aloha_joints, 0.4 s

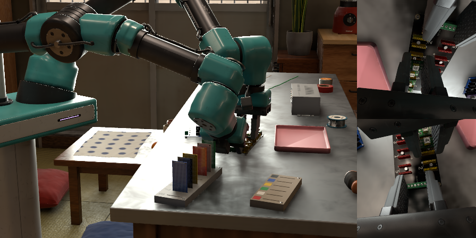R joints -14 81 35 33 76 77, 764 103 25, -26 74 -62, 94 33 0, 29. L joints -8 59 73 -25 53 -46, 765 171 39, 0 0 -100, -94 -34 0, 20. Camera 1531 -982 426, -63 74 -25, 76 65 -1
[-0.144, 1.038, 1.277, -0.441, 0.932, -0.795, 0.21, -0.249, 1.408, 0.610, 0.577, 1.328, 1.335, 0.31]

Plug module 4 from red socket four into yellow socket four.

[-0.143, 1.043, 1.273, -0.441, 0.932, -0.810, 0.00, -0.249, 1.415, 0.610, 0.571, 1.325, 1.337, 0.00]
